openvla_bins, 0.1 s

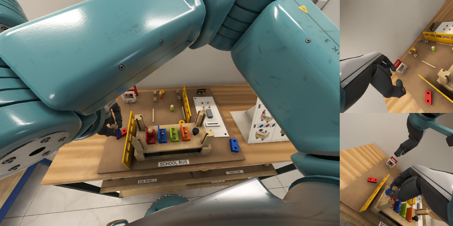R -145 39 297, -1 61 79, -10 -79 61, 7, tips 15 35 124, 24 57 126, 7 57 126. L -212 -81 369, 0 65 76, -14 75 -64, 18, tips 17 -24 106, 17 -70 108, 6 -43 74. Base. Head -16 50. Camera 483, 0 -64 -77

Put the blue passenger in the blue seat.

144 122 132 128 134 136 0 128 128 128 128 128 128 128 128 128 128 128 128 128 128 128 48 128 128 128 128 128 128 128 128 128 128 128 128 128 128
